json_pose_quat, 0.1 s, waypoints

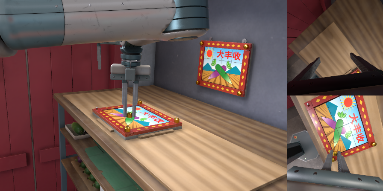R 533 -35 82, 0 0 -100, 90 -44 0, 19. L 650 436 172, 0 0 -100, 89 -45 1, 128. Base. Camera 190 -777 350, 46 86 -24, 89 -46 4
{"right": {"position": [0.533, -0.035, 0.082], "rotation": [0.002, 0.849, 0.528, -0.002], "gripper": 0.019}, "left": {"position": [0.650, 0.436, 0.172], "rotation": [0.003, 0.851, 0.524, 0.001], "gripper": 0.128}, "base": [0.000, 0.000, 0.000]}

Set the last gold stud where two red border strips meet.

{"right": {"position": [0.506, 0.095, 0.081], "rotation": [-0.003, 0.852, 0.524, 0.000], "gripper": 0.000}, "left": {"position": [0.649, 0.436, 0.172], "rotation": [-0.001, 0.852, 0.524, 0.000]}, "base": [-0.001, 0.000, 0.000]}
